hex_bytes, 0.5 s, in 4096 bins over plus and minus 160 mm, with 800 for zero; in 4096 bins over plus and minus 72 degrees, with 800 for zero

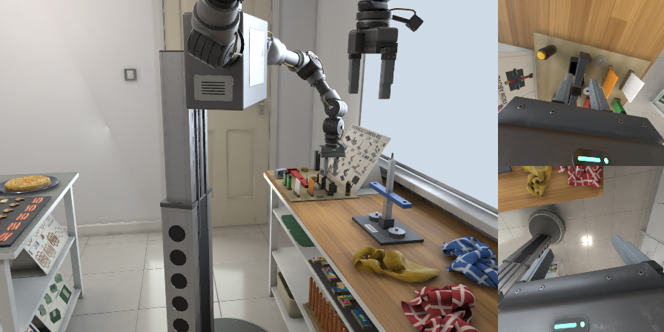R 246 71 871, 0 100 0, 26 0 -96, 110. L 369 511 1806, -1 100 0, -98 0 -17, 31. Base. Camera 629, 0 26 97, 100 0 0

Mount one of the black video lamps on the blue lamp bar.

8008008008008008000008107E09D580180E800B6C800800800
